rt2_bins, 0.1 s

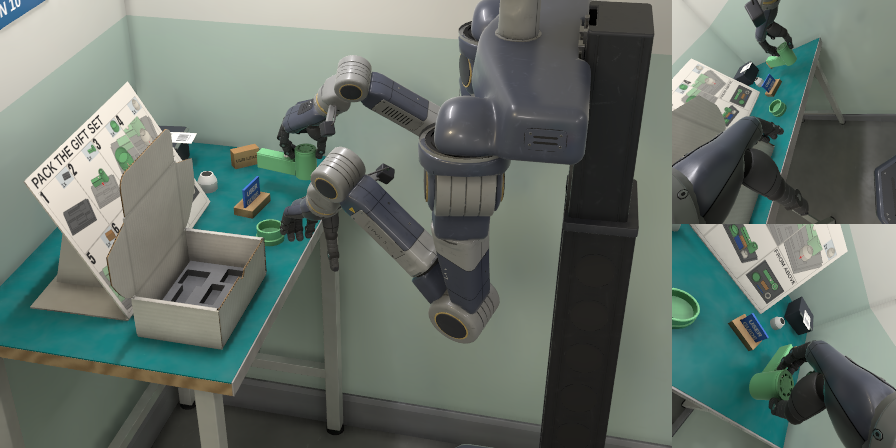R 465 -326 108, 2 -35 -94, 100 -3 3, 38, tips 15 19 124, 24 73 125, 6 72 125, -10 41 58, -21 40 53. L 352 5 93, 0 0 -100, -64 76 0, 96, tips 15 12 123, 21 -106 124, 4 -106 125, -13 -107 122, -28 -104 102. Base. Camera -47 1458 1057, 21 -83 -52, -97 -23 -3

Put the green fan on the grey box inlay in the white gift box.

0 130 147 137 127 125 151 193 128 128 128 128 128 128 128 128 128 128 128 128 128 129 127 128 128 128 128 128 128 0 128 128 128 128 128 128 128 128 128 128 128 128 128 128 128 128 128 128
